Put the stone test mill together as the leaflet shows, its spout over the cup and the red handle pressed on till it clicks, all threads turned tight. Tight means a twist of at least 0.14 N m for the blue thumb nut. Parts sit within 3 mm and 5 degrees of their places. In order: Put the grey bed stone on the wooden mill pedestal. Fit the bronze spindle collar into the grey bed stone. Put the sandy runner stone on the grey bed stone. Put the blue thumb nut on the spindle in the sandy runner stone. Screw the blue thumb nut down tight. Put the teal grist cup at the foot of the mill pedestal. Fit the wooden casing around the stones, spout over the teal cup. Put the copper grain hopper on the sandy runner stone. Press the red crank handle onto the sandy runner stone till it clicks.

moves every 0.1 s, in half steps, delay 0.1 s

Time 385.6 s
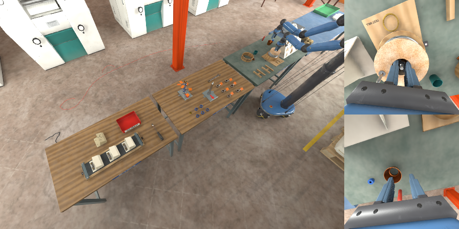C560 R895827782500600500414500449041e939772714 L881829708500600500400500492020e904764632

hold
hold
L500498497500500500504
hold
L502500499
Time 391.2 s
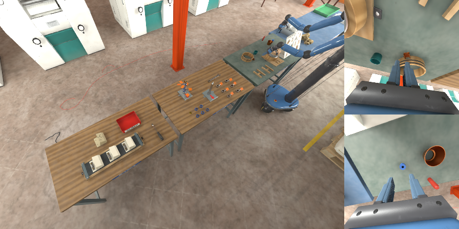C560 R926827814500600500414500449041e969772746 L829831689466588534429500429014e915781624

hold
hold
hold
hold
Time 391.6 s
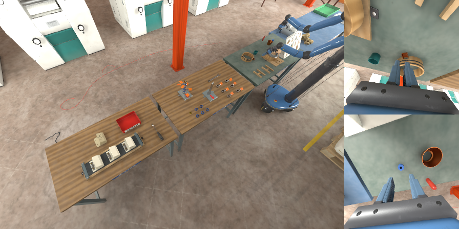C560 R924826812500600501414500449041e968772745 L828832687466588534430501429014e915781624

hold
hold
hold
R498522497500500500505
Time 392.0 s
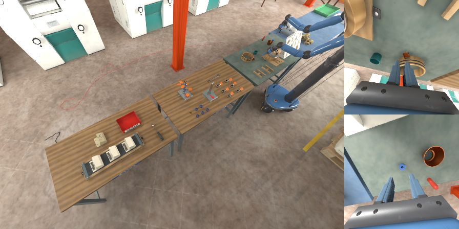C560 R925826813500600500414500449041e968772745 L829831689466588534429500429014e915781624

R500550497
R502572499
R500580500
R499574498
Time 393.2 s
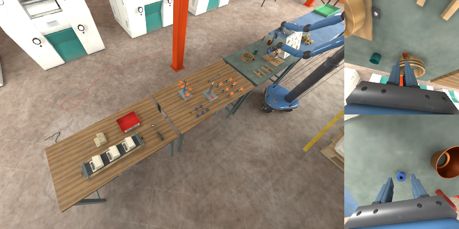C560 R925849812500600500414500450046e967769747 L829831688466588534429500429014e915781624

R501534502
R500524500
R500512500
hold
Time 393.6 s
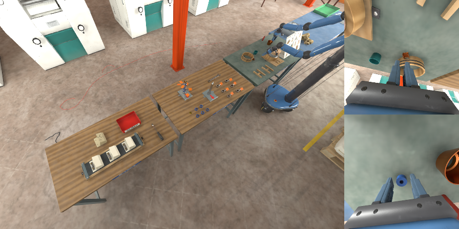C560 R925856812500600500414500449046e965765751 L828831688466588534429500429014e915781624

hold
R502498499500500500476
hold
R500500500
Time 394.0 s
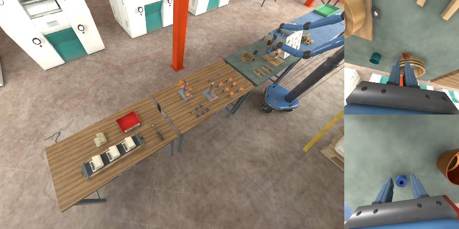C560 R925856812500600500414500449046e964765751 L829831688466588534429500429014e915781624

hold
hold
hold
hold
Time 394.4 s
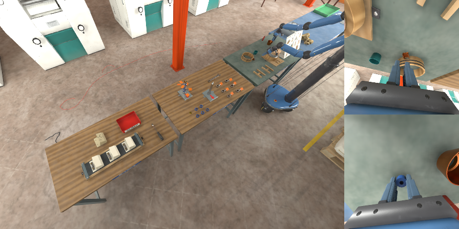C560 R925856813500600500414500449027e964765751 L828831688466588534429500429014e915781624

R500500500501500502494
hold
hold
hold
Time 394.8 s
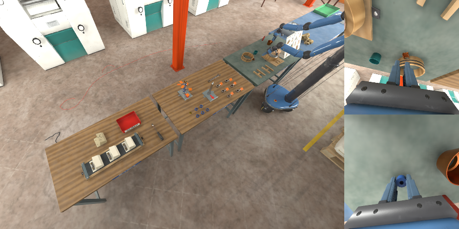C560 R925856813499600500414500449027e965765751 L828831688466588534429500429014e915781624

hold
R502500499
R504500499
hold
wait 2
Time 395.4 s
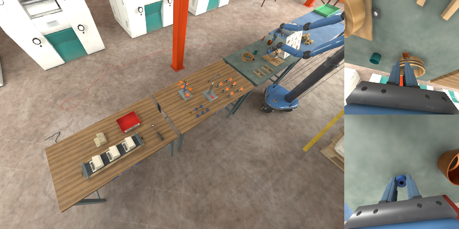C560 R925856813499600500414500449027e965766751 L828831688466588534429500429014e915781624

R499476498499494498500
R496450498499486498500
R484438492500478500500
R473436483500470500500
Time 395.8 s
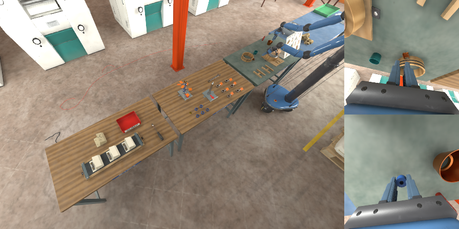C560 R923848812500600500420500441027e967770747 L828831688466588534429500429014e915781624

R461442477500464500500
R452454471500464500500
R447464464500464500500
R446470460500464500500
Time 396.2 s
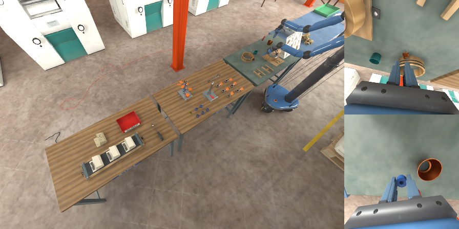C560 R913837805500600500439500421027e963771743 L828831688466588534429500429014e915781624

R449472453500464500500
R452474448500464500500
R457476445500464500500
R459476441500466500500
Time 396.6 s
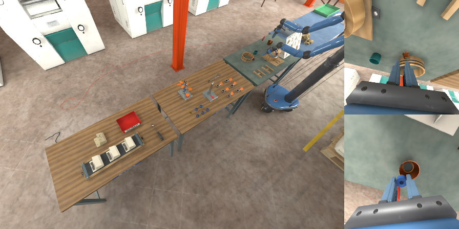C560 R904832796500600501460501408027e960772739 L828831688466588534429500429014e915781624

R461478439500466500500
R461480439499464498500
R459482441499464498500
R456482443498464501500
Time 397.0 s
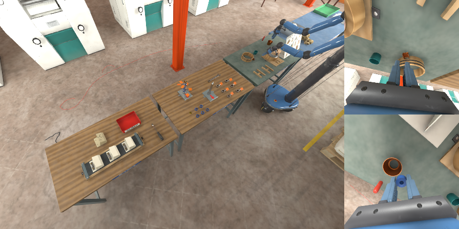C560 R895827783500600501486501401027e957773732 L828831688466588534429500429014e915781624

R454482444498464501500
R451480447500464500500
R451480447500464500500
R451482447500466500500
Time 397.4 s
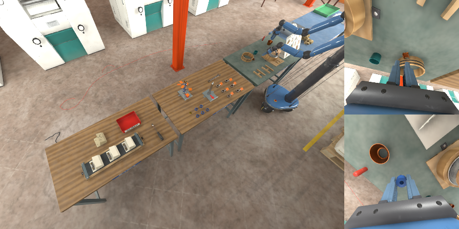C560 R884823770500600501514501401027e952773728 L828831688466588534429500429014e915781624

R451484447500466500500
R451484447500464500500
R450482448500464500500
R450482448500464500500
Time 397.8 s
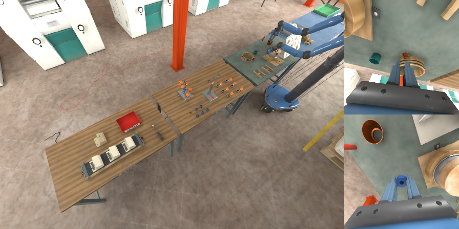C560 R873820758500600501540500409027e946769723 L828831688466588534429500429014e915781624

R450482448498464501500
R451484447498466501500
R454484450500468500500
R459486458501472502500
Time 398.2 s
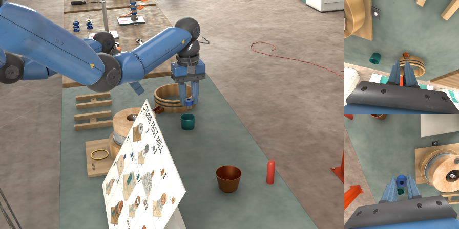C529 R502664561500600500404500471027e448612502 L461679615544588518461500592014e369629559

R486490531501482498500
R495496509
R500498500
hold
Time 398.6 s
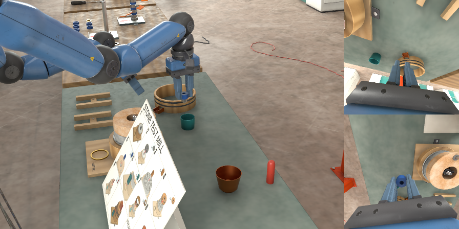C529 R500663567501600500408501460027e447609506 L461679615544588518461500592014e369629559

hold
hold
B497502500
B488507500
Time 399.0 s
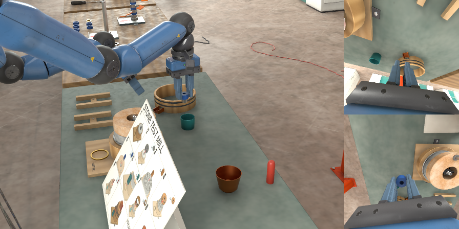C529 R500663567501600500408501461027e447609506 L461679615544588518461500592014e369629559

B476514500
R492494498500500500500 B465520500
R486488496 B460523500
B459524500
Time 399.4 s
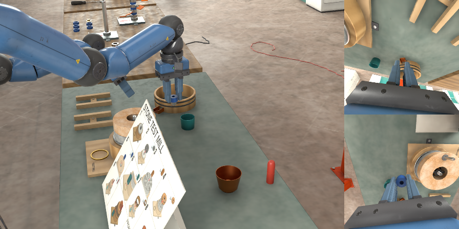C529 R488664565500600500408500461027e437608504 L449680613544588518461500592014e358629557

B464521500
B474515500
B487508500
hold
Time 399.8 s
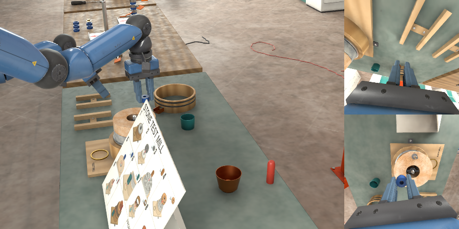C529 R468661561502600500408501461027e419609501 L429678609545587519461500592014e340629554

hold
hold
hold
hold
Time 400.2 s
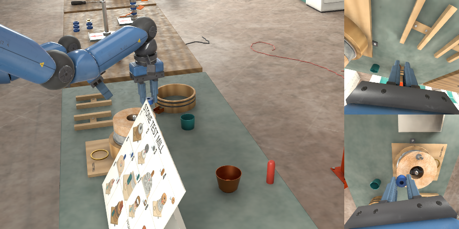C529 R472664562500600500408500461027e419608501 L433680609544588518461500592014e339629554

hold
hold
hold
hold
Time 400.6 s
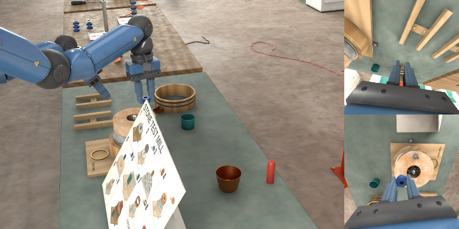C529 R470662561501600500408501461027e418608501 L431679609545588518461500592014e339629554

hold
R482504496500498500500
R460506489502496501500
R450510486502494501500
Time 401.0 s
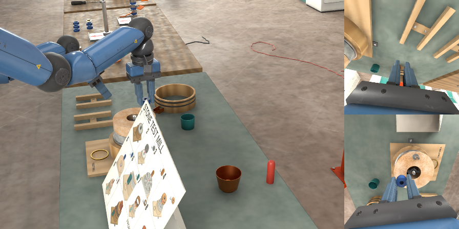C529 R468664561500600500408500460027e417610500 L432680609544588518461500592014e339629554

R456512487499494502500
R472518492499496502500
R489520498
R498514499
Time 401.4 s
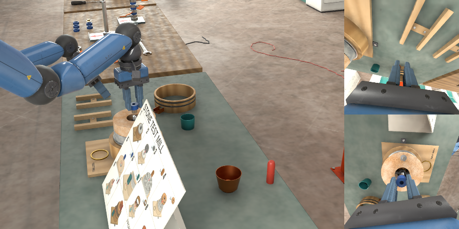C529 R460667559499600500410500457027e412617496 L431679609544588518461500592014e339629554

hold
hold
hold
hold
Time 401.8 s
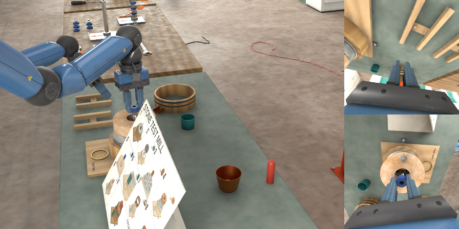C529 R460668559499600500410499457027e411617496 L432679609544588518461500592014e339629554

hold
R499498502
hold
hold
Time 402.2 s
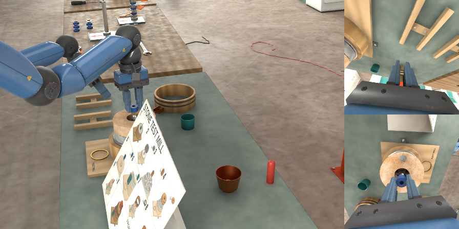C529 R460668559499600500410499457027e411617496 L431679609544588518461500592014e339629554

hold
R498502499
R496504500
R496508500
R498512499
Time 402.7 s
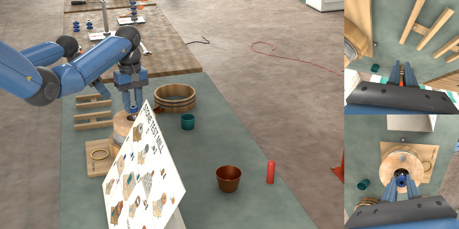C529 R459669559499600500410500457027e411617496 L431679609544588518461500592014e339629554

R501514498
R500514500
R500508500
hold
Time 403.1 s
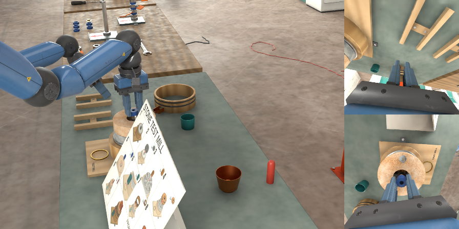C529 R460672559499600500410499457027e411617496 L431679609544588518461500592014e339629554

hold
R500502500500544500500
R500502500500588500500
R500502500500602500500
R500502500500604500500
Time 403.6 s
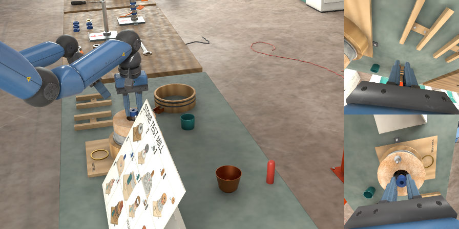C529 R460672559499600500401499488027e411618496 L431679609544588518461500592014e339629554

R500502500500606500500
R500502500500606500500
R500502500500606500500
R500502500500606500500
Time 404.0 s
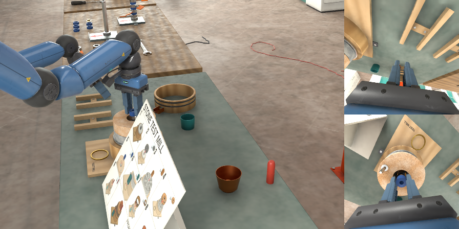C529 R460672559500600501422499562027e411618496 L431679609544588518461500592014e339629554

R500502500500604500500
R500502500500604500500
R500502500500604500500
R500502500500604500500
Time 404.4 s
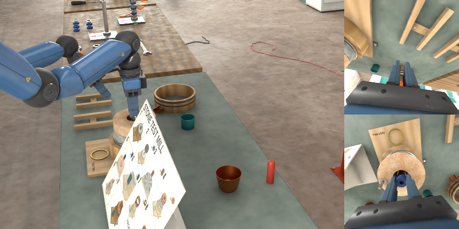C529 R460672559500600501490499600027e410618495 L431679609544588518461500592014e339629554

R500502500500604500500
R500502500500606500500
R500502500500606500500
R500502500500604500500
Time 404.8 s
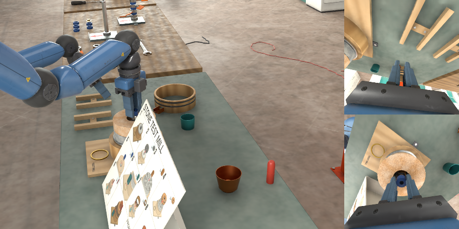C529 R460672559501600500565499576027e410618496 L431679609544588518461500592014e339629554

R500502500500604500500
R500502500500604500500
R500502500500604500500
R500502500500598500510
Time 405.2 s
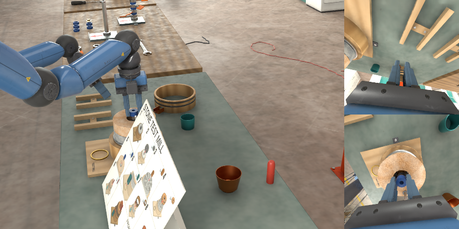C529 R460672559501600500600499507027e410618496 L431679609544588518461500592014e339629554

R500502500500560500508
R500502500500520500500
hold
hold
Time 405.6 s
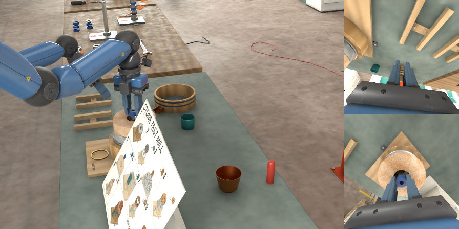C529 R460672559500600499592499461027e411617496 L431679609544588518461500592014e339629554

hold
R500498500500492500500
R498498499500454500500
R498498499500414500500
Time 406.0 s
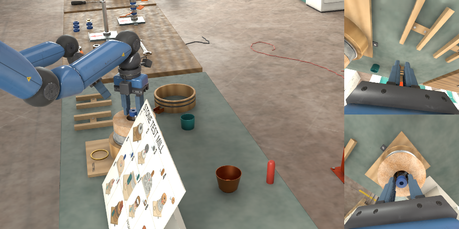C529 R460672559500600499593499463035e411617496 L431679609544588518461500592014e339629554

R500498500500396500500
R500500500500392500500
R500500500500392500500
R500500500500392500500
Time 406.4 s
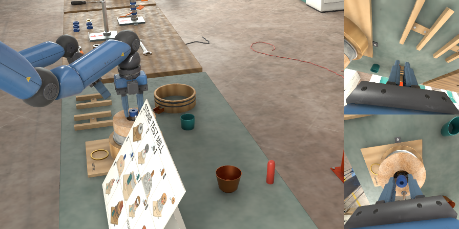C529 R460672559501600500594499535035e410618496 L431679609544588518461500592014e339629554

R500498500500392500500
R500500500500394500500
R500500500500394500500
R498500499500392500500
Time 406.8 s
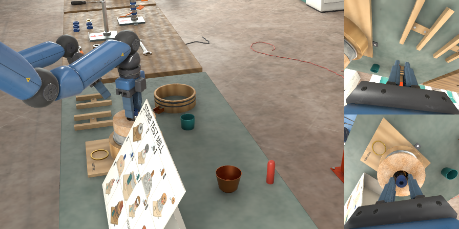C529 R460672559501600500538499592035e410618496 L431679609544588518461500592014e339629554

R498500499500392500500
R500500500500392500500
R500498500500392500500
R500498500500394500500
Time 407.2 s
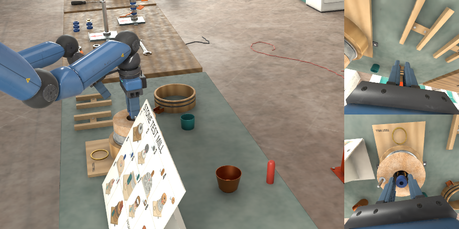C529 R460672559501600501458499591035e410618495 L431679609544588518461500592014e339629554

R498500499500394500500
R498500499500392500500
R500500500500392500500
R500498500500392500500
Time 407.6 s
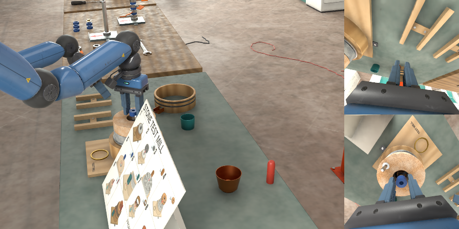C529 R459672559500600501405499531035e410618495 L431679609544588518461500592014e339629554

R500498500500392500500
R500498500500392500500
R499500497500392500500
R499500497500394500500
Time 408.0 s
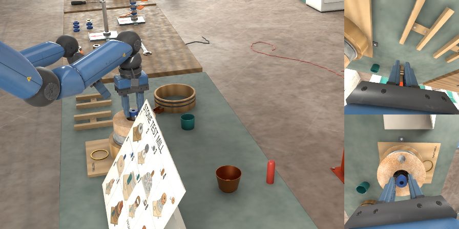C529 R459672559499600500413499451035e411617496 L431679609544588518461500592014e339629554

R500500500500394500500
R500498500501392498500
R500498500501392498500
R498500499500392500500
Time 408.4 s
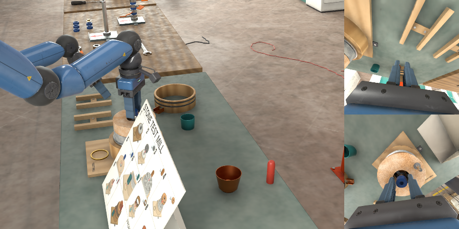C529 R460672559499600500476499403035e411617496 L431679609544588518461500592014e339629554

R500500500500392500500
R500500500500400500500
R500498500500438500500
hold
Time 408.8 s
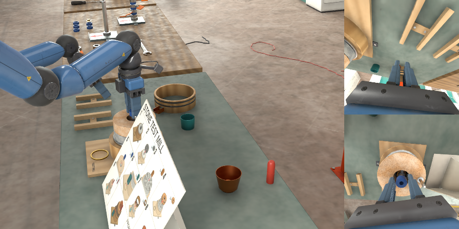C529 R460672559500600499553499415035e411617496 L431679609544588518461500592014e339629554

hold
R498500499500500500500
hold
R500500500500500500487
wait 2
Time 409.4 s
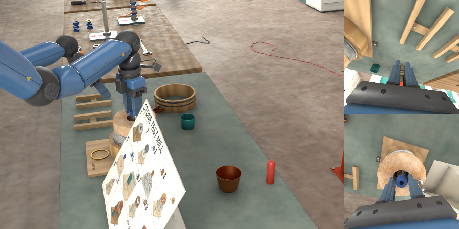C529 R459672559500600499561499421035e411617496 L431679609544588518461500592014e339629554

hold
hold
hold
R500498500500508500494
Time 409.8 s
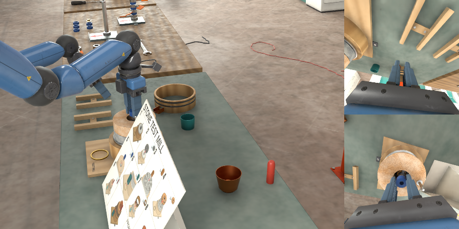C529 R460672559500600499561499421027e411617496 L431679609544588518461500592014e339629554

R498498499500546500500
R498498499500586500500
R498498499500604500500
R498498499500608500500
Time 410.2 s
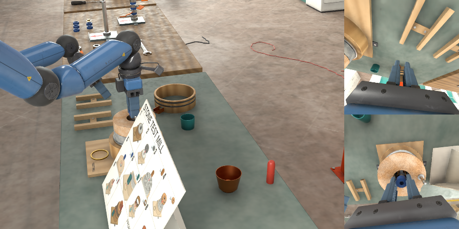C529 R460672559499600499521499402027e411617496 L432680609544588518461500592014e339629554

R498498499500608500500
R498498499500608500500
R500498500500608500500
R500498500500608500500
